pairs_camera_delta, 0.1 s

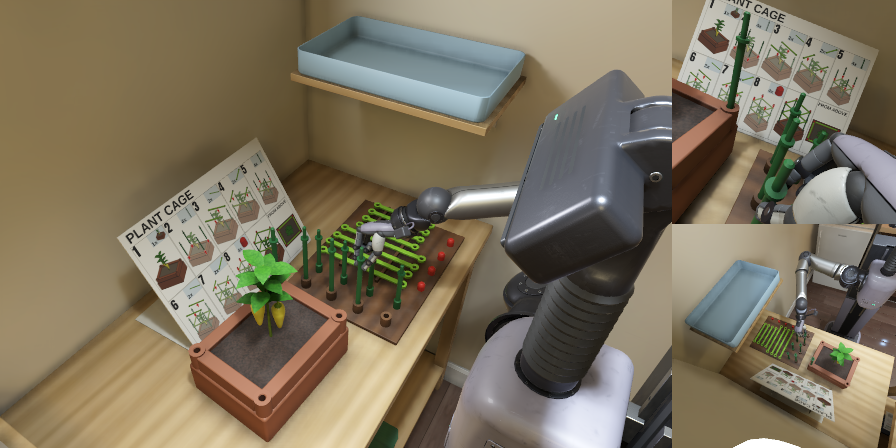R 50 79 1050, -33 89 30, -73 -45 51, 2, tips 12 27 104, 14 45 106, 5 37 58, -9 31 53. Base. Camera 1657, 1 -76 -65

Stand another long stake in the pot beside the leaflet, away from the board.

position x=-2 y=-33 z=-30 rotation rx=-0.1 ry=+2.3 rz=+2.0 grip=-2 thumb thumb_x=+1 thumb_y=+10 thumb_z=-3 index index_x=+1 index_y=-9 index_z=-4 middle middle_x=+0 middle_y=+0 middle_z=+0 ring ring_x=+0 ring_y=+0 ring_z=+0
